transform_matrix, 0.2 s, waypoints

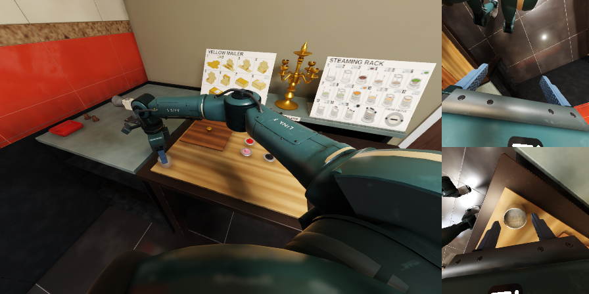R 582 -50 65, 0 1 -100, 99 -11 0, 66. L 263 235 419, 0 0 -100, 0 100 0, 110. Base. Head -30 42. Camera 102 -42 482, 64 -37 -67, -50 -87 0
right matrix: 0.105 0.994 -0.001 0.582 0.994 -0.105 0.007 -0.050 0.007 -0.002 -1.000 0.065; gripper: 0.066
left matrix: -1.000 -0.002 0.001 0.263 -0.002 1.000 0.000 0.235 -0.001 0.000 -1.000 0.419; gripper: 0.110
base: 0.000 0.000 0.000
head: -0.523 0.732

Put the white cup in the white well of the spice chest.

right matrix: 0.113 0.994 0.002 0.582 0.994 -0.113 0.004 -0.050 0.004 0.001 -1.000 0.047
left matrix: -1.000 -0.002 0.001 0.263 -0.002 1.000 -0.001 0.235 -0.001 -0.001 -1.000 0.419
head: -0.520 0.732
